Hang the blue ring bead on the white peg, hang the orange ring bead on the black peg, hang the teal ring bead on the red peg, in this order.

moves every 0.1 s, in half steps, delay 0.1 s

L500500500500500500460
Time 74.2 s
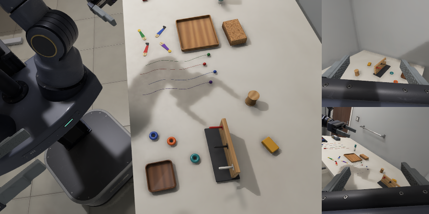C562 R435592280570507571567458438110e343535264 L472597371571507430430515430110e374542393

L502510489503504501460
L504528469507510502460
L507548447510516505500
L511562433515522508460
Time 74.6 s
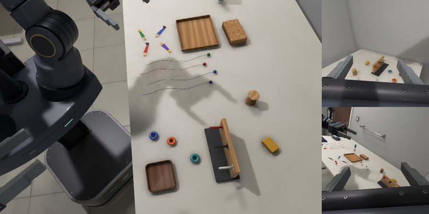C562 R435593279570507571567458438110e343535264 L472600367568510427427517434089e377541395

L512572424518526509466
L514576422518528509500
L512576422518528509500
L511576427520528508500
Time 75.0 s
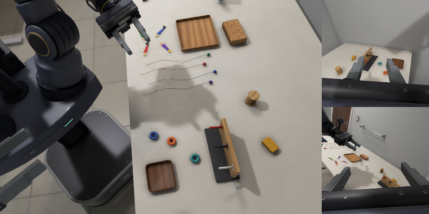C562 R435593280570507571567458438110e343535264 L475615351552522418415519451048e398537402

R498498501 L509580427522530509500
L508580430522532509500
L506580430522534509500
L505582435522534509500
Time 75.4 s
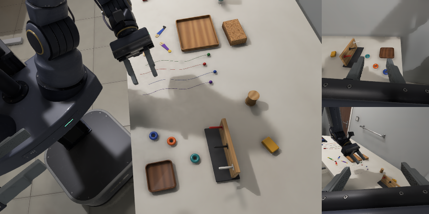C562 R435592280570507571567459438110e343535264 L478632336531538413405519474048e433534389

L502586436525536511500
L501586441525538513500
L499588446528540514500
L497592453530542513500
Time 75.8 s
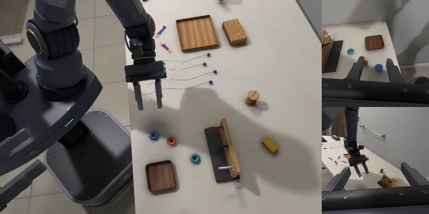C562 R435592279570507571567459438110e343535264 L478650322504555417401513504048e455541366

L494584462527540512500
L493570473523536511500
L495544485517526507500
L496518495
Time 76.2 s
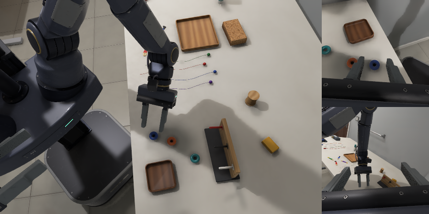C562 R435592279570507571567459438110e343535264 L478666315477568431405501532048e466552348

L498502501
hold
hold
hold
hold
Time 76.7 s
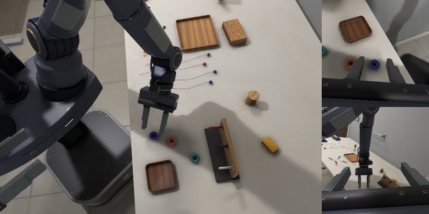C562 R435592279570507571567459438110e343535264 L477667315475570433406500534048e466553345

L497498503
hold
hold
hold
L497514492
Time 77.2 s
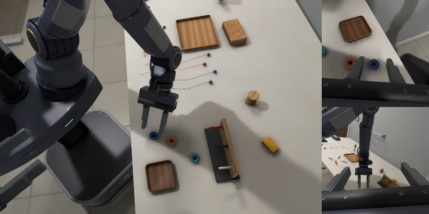C562 R435592279570507571567459438110e343535264 L477667315476570433406500534048e466553346

L495528485
L496532487
L496528495
L497522499
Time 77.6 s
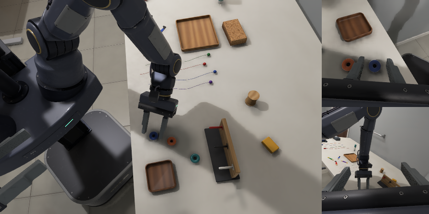C562 R435592279570507571567459438110e343535264 L477673313475570433406500534048e469557343

L498516501
L500508500
Le501506491
hold
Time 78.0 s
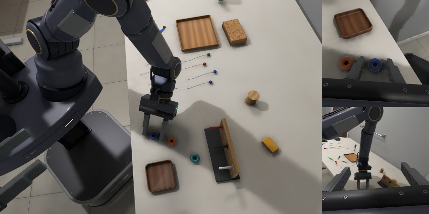C562 R435592280570507571567459438110e343535264 L477676313476570433406500534048e471560342

L498498501500500500460
L498498501500500500460
L498498501500500500460
hold
L498498501500500500460
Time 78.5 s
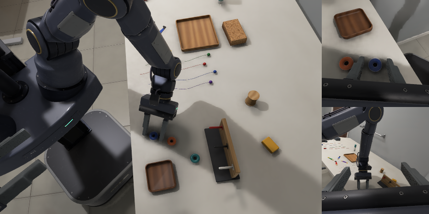C562 R435592279570507571567459438110e343535264 L477676312475570433406500534042e471560341

L498500501500500500470
hold
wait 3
L503480497504504492500
L511460488509510482500
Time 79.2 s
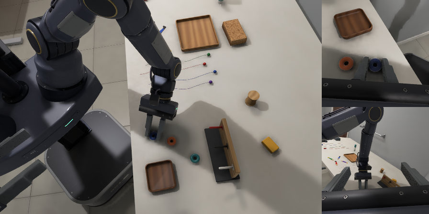C562 R435592279570507571567459438110e343535264 L477676312475570433406500534029e471560341

L525450473518518466500
L537456460527524455500
L553462444531528447500
L565470436530530444500e419478443
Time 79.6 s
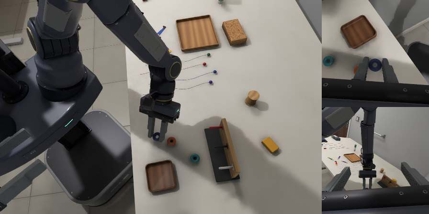C562 R435592280570507571567458438110e343535264 L482668308484581444412514546029e458549340

L574478431530530444500
L579484429530530444500
L578490431530528446500
L578496436530528446500
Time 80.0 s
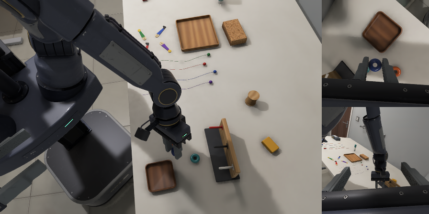C562 R435592279570507571567459438110e343535264 L497663293509593464434533568029e443547326

L571502447530530444500
L562506460528530446500
L545506478525524454500
L531506492519518464500
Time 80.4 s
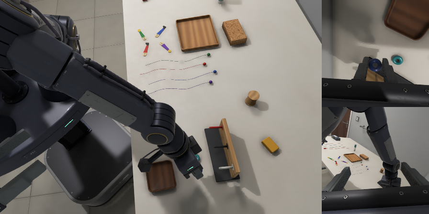C562 R435592279570507571567459438110e343535264 L511662281539589478465536586029e433556310

L513504502512510479500
hold
hold
L499500503500500500500
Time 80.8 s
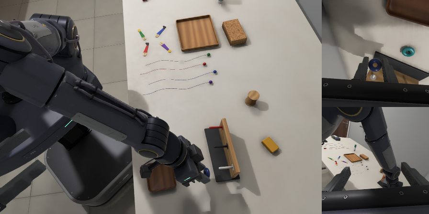C562 R435592279570507571567459438110e343535265 L515663280552583482479533592029e430560305

L501498504
L509492508
L519484513
L525482513
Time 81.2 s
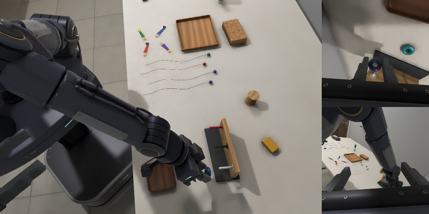C562 R435592279570507571567459438110e343535264 L517662281552583482479533592029e430560306

L527488512
L524496509
L522500508
L516502505
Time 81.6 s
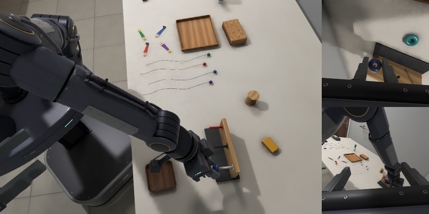C562 R435592279570507571567459438110e343535264 L522661283552583483479533592029e434560307

L518504502
L520506504
L523506507
L525506506
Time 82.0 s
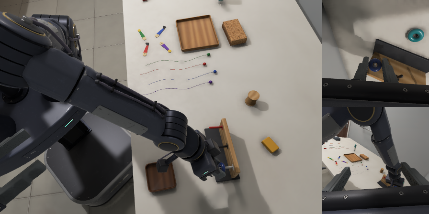C562 R435592279570507571567459438110e343535264 L526662283552583483479533592029e437561307

L525506504e520514497
L516504503e513512496
L505500503e506506498
Le502502499
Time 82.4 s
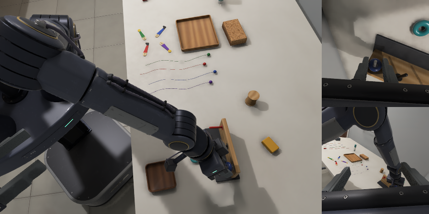C562 R435592279570507571567459438110e343535264 L530663284552583483479533592029e441563307

hold
L499498503500500500519
hold
hold
hold
